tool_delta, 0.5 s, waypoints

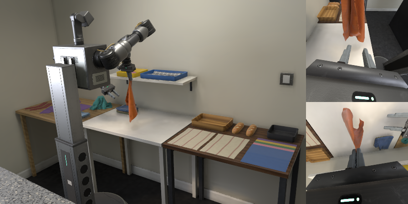R -201 437 2126, 11 96 25, -87 -2 49, 2. L -340 593 2208, 69 50 -52, -67 18 -72, 36. Base. Camera 1645, -2 29 96, 100 6 0

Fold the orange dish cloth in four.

R498499497491496465498 L486507492502506489500 B500500500
